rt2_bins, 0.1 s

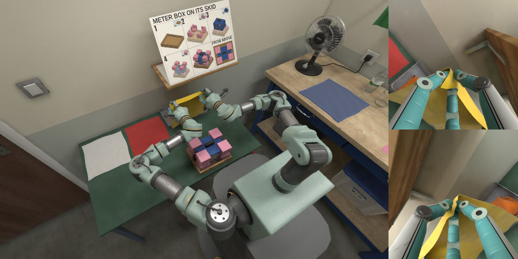R 657 -97 263, 99 1 -17, -17 0 -99, 0, tips 0 -9 148, 4 5 149, -7 5 149. L 656 99 262, 98 1 -17, 17 0 98, 1, tips 0 8 149, 5 -7 148, -6 -7 149. Base. Camera -13 341 993, 51 -29 -81, -50 -87 0

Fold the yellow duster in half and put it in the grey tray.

0 128 128 128 128 128 128 254 128 128 128 128 128 128 128 128 128 128 128 128 128 128 128 255 128 128 128 128 128 128 128 128 128 130 123 128
